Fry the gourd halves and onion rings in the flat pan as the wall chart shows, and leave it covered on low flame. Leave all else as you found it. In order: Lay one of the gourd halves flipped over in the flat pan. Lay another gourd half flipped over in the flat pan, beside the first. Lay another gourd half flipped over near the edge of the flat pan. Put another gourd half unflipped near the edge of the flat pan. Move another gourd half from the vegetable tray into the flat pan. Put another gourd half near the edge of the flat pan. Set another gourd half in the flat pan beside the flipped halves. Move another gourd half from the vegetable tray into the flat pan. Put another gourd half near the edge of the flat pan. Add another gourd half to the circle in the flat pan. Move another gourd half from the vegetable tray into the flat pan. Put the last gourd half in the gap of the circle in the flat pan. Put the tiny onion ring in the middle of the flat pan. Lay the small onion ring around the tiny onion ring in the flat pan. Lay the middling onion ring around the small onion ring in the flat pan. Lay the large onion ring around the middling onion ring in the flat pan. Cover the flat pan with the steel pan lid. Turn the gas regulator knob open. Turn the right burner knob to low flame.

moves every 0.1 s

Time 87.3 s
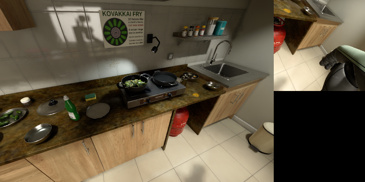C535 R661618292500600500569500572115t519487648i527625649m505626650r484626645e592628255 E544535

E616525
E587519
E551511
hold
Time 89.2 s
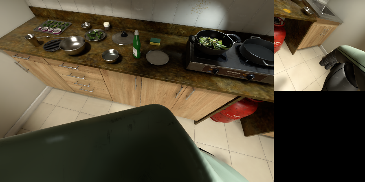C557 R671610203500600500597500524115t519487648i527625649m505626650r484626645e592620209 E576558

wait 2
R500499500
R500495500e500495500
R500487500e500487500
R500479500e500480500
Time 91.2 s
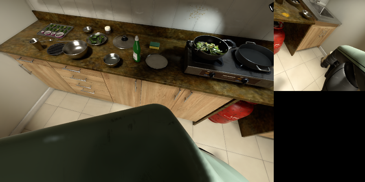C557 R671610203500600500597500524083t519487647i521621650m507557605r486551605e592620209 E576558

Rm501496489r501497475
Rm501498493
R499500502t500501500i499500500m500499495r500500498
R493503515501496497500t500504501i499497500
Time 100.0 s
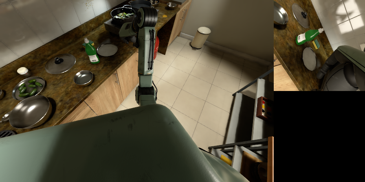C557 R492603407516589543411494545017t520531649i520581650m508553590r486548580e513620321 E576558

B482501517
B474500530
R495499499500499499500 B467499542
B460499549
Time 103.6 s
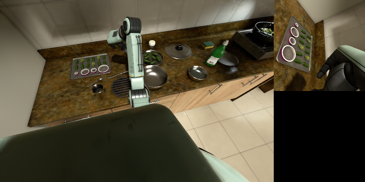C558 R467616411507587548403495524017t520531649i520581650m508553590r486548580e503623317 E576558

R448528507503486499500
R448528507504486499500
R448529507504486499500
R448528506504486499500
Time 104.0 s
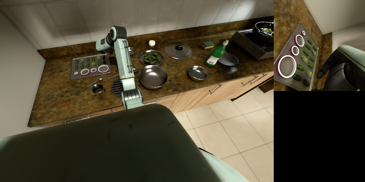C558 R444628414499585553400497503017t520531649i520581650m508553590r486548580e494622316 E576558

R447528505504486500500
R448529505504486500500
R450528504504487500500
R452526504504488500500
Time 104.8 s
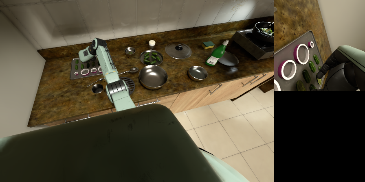C558 R406649417482580557405500470017t520531649i520581650m508553590r486548580e478609319 E576558

hold
hold
hold
hold
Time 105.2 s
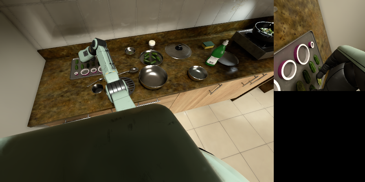C558 R406649417482580557405500469017t520531649i520581650m508553590r486548580e478609320 E576558

R501507502506503502500
R502514504511507504500
R502519503513508505500
R501517504513508505500
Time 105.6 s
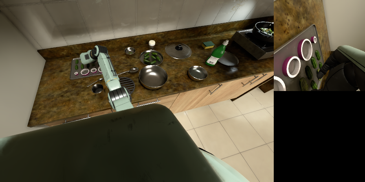C558 R406654419483571568403499477017t520531649i520581650m508553590r486548580e480620313 E576558

R501519503511507504500
R501519502508505502500
R501517501505503501500
R500514500
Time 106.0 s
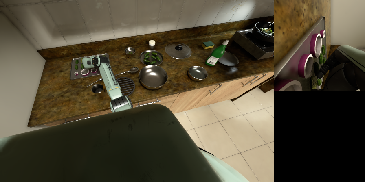C558 R407661421487562577401498485017t520531649i520581650m508553590r486548580e481628307 E576558

R500511500
R500509500
hold
hold
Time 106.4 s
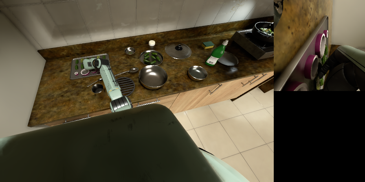C557 R407663422486560578401497485017t517531649i520581650m508553590r486548580e481628307 E576558

Rt503500500
hold
Rt504500500
R501503499
R501500499
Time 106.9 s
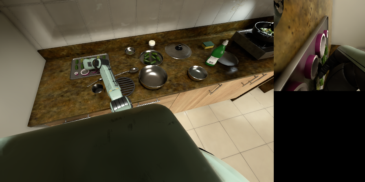C557 R407663421486561578401497485017t518531648i520582650m508553590r486548580e481628307 E576558

R501500499t505500500
R501500499
hold
Rt504500501
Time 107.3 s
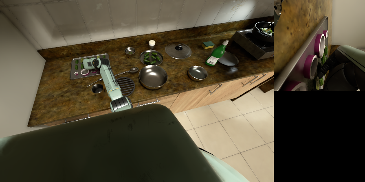C557 R407663421487561578401498485017t520531648i520581650m508553590r486548580e481628307 E576558

Rt502500501i500498500
Rt500504500i500495500
Rt500505500
Rt500505500i500495500
Rt501505500i501495500
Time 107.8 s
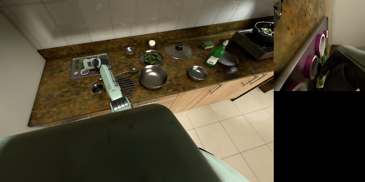C558 R407663421487561578401498485011t519535649i520577650m508553590r486548580e481628306 E576558

Rt501501500i500499500
Rt501504499i501495499m500500499r500500499
Ri501495498m500499496r500500496
R500500500t501506499i501494499
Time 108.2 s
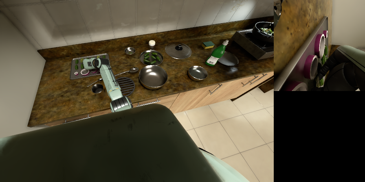C558 R407663421487561578401497485009t519536649i521576650m508552587r486548577e481628307 E576558

R500495500i501494499m500500496r500500496
R500489500m500500496r500501497
R500481501t501505499i501495499
R502475500500500501500i500496499m500500498
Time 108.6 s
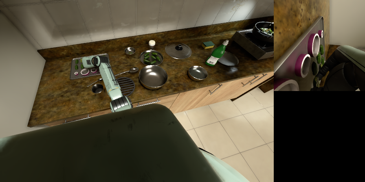C558 R407658421487561578401498485009t519536649i521575651m508552583r486549574e481628307 E576558

R512470498498503503500
R523469496497506506500
R535475495495509509500
R544482494494511511500
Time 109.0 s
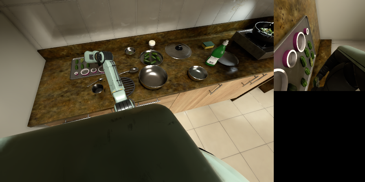C558 R419645419488564575401486496009t519536649i521575651m508552582r486549574e486632305 E576558

R548484493494513513500
R549484492494513513500
R549485492494513513500
R549485492494513513500i501495499r500500499
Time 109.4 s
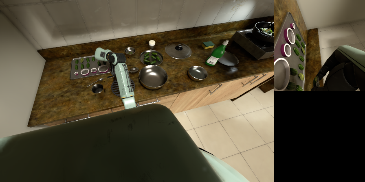C558 R440639415489569572407468516009t519536649i521575651m508552582r486549574e496641298 E576558

R549485492494513512500m500500499
R549485492494513512500
R548484492494513513500
R548484492494513513500
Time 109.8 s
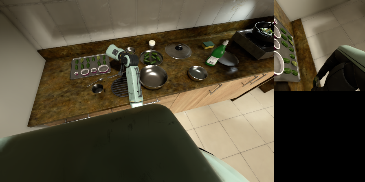C558 R461632411488573567420453537009t519536649i521575651m508552582r486549573e505646293 E576558

R549485492494513513500
R549485492495513513500
R549485492495513513500
R549484492494513513500
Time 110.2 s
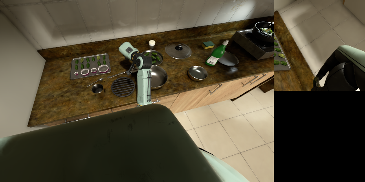C558 R483625408486576564439442555009t519536649i521575651m508552582r486549573e513649289 E576558

R549485491494513513500
R549485491495513513500
R549485491495513513500
R548485491495513513500
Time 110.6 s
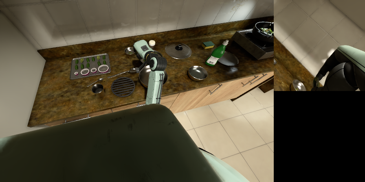C558 R504618403482577561464437569009t519536649i521575651m508552582r486549573e520650287 E576558

R548485491495513512500
R548485491495513512500
R549485491496513513500
R549485491496513513500
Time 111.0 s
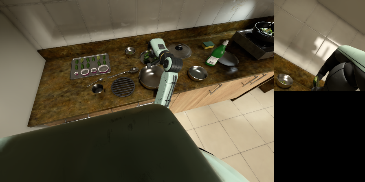C558 R525612399478577559491438578009t519536649i521575651m508552582r486549573e528649286 E576558

R548485490496513513500
R547485490496513513500
R547485490496512513500
R548485490496512513500
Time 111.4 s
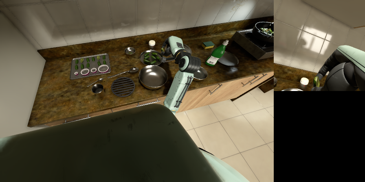C558 R546605395473576559518444581009t519536649i521575651m508552582r486549573e536647287 E576558

R548486490496513513500
R548485490496513513500
R548486490496513513500
R548485489497513513500
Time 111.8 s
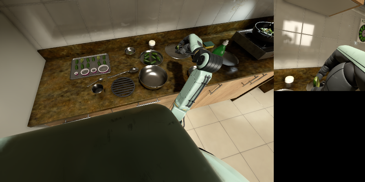C558 R567599390469573561545455577009t519536649i521575651m508552582r486549573e547643289 E576558

R547486489497513513500
R547486489496513513500
R548485489496513512500
R547485489497513512500
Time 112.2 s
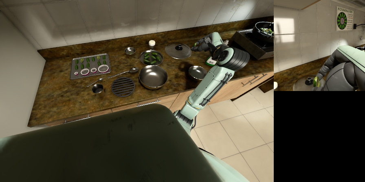C558 R588592386467570563567470568009t519536649i521575651m508552582r486549573e558636290 E576558

R543487489497512512500
R536489491497510510500
R521493495498506505500
hold
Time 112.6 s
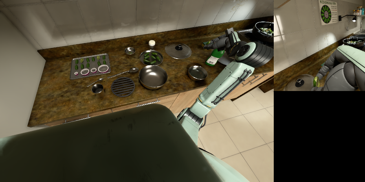C557 R601588383466568565577481561009t519536649i521575651m508552582r486549573e566630291 E576558

R499500501500501500500
hold
R500500500
hold
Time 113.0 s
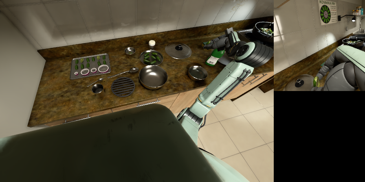C558 R601588383466568565578481560009t519536649i521575651m508552582r486549573e566630291 E576558

B502500500
B505500500
B508500500
B512500501
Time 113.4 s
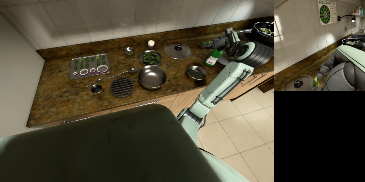C558 R601588383466568565578481560009t519536649i521575651m508552582r486549573e566630291 E576558

B516500501
B519500501
B522500501
B526500501
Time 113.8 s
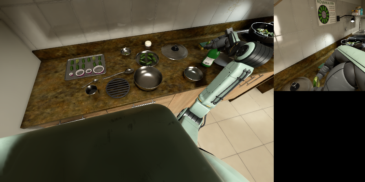C558 R601588383466568565578481560009t519536649i521575651m508552582r486549573e567630291 E576558

B530500502
B533500502
R501500500 B535500501
B538500501
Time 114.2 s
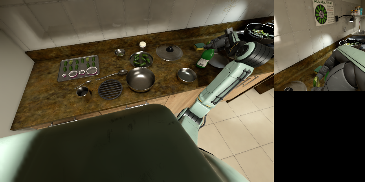C558 R601588383466568565578481560009t519536649i521575651m508552582r486549573e564630290 E576558

B541500501
B544500501
B546500501
B549500501
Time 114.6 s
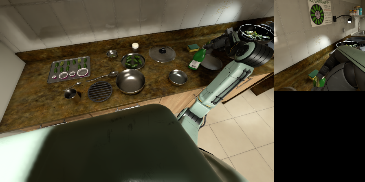C558 R601588383466568565578481560009t519536649i521575651m508552582r486549573e564630290 E576558

B552500501
B554500501
B555500502
B557500502
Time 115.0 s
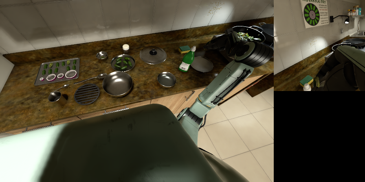C558 R601588383466568565578481560009t519536649i521575651m508552582r486549573e563630290 E576558

B560500501
B561500501
B562500502
B564500502
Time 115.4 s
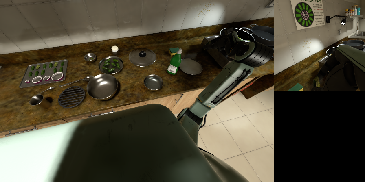C558 R601588383466568565578481560009t519536649i521575651m508552582r486549573e563630290 E576558

B565500501
B566500501
B566500502
B567500502
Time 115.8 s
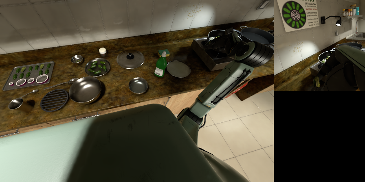C558 R601588383466568565578481560009t519536649i521575651m508552582r486549573e563630290 E576558

B567500501
B568500501
B567500502
B568500502
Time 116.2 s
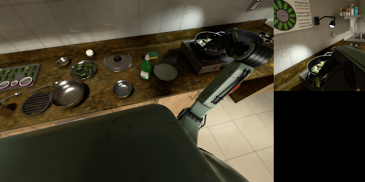C558 R601588383466568565578481560009t519536649i521575651m508552582r486549573e563630290 E576558

B567500502
B566500502
B565500501
B565500501
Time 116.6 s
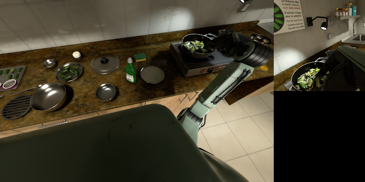C558 R601588383466568565578481560009t519536649i521575651m508552582r486549573e563630290 E576558

B564500501
B562501502
B560501502
B559500500
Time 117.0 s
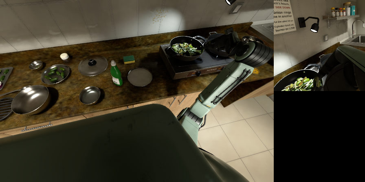C558 R601588383466568565578481560009t519536649i521575651m508552582r486549573e563630290 E576558

B557500498
B555500500
B553500501
B551500501
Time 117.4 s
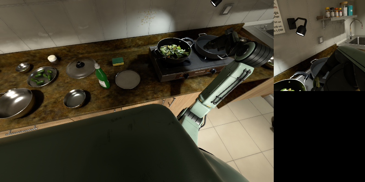C558 R601588383466568565578481560009t519536649i521575651m508552582r486549573e564630290 E576558

B549500502
B546500502
B543500501
B540500501
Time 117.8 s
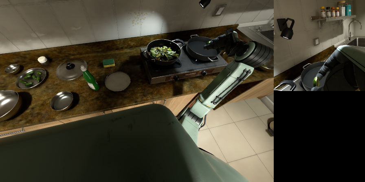C558 R601588383466568565578481560009t519536649i521575651m508552582r486549573e564630290 E576558

B537500501
B534500501
B532500500
B529500500
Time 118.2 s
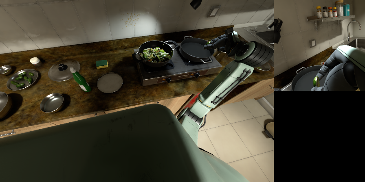C558 R601588383466568565578481560009t519536649i521575651m508552582r486549573e565630291 E576558

B525500500
B521500501
B518500501
B515500500
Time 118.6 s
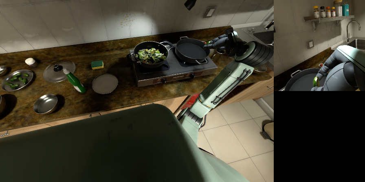C558 R601588383466568565578481560009t519536649i521575651m508552582r486549573e566630291 E576558

B511500500
B508500500
hold
hold
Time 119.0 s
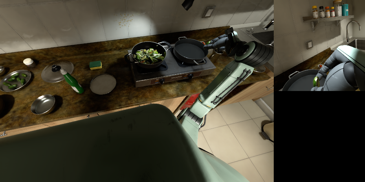C558 R601588383466568565578481560009t519536649i521575651m508552582r486549573e566630291 E576558

hold
hold
hold
R500507519501504502500
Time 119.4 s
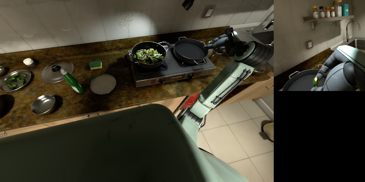C557 R601588384467568566578481559009t519536649i521575651m508552582r486549573e566630291 E576558

R498514539502507504500
R496519553503509506500
R497521559503511506500
R497522560503512506500
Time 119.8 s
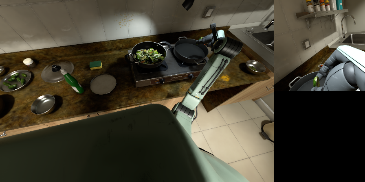C558 R600597407470563572587487548009t519536649i521575651m508552582r486549573e559629298 E576558

R497521560504513506500
R497521560504513506500
R497521558504512506500
R498521552504511505500
